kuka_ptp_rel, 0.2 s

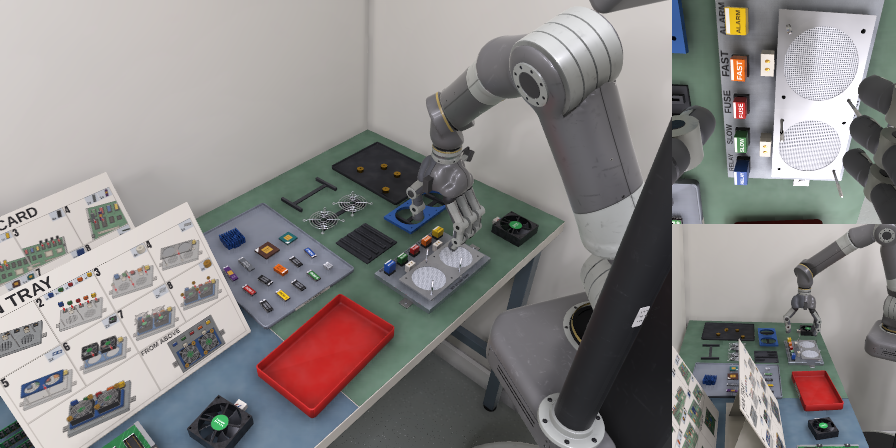R joints -72 24 -63 122 11 59 128, 466 117 117, -1 -2 -100, -88 -48 2, 98, tips 0 -62 176, 30 59 178, 0 59 178, -30 59 178. Torso joints 737. Base. Camera -386 576 885, 75 -19 -63, -27 -96 -3

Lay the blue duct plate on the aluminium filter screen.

PTP_REL {A1 8.68, A2 5.72, A3 4.31, A4 -8.56, A5 1.69, A6 5.14, A7 -5.16}
GRIP(98.4)
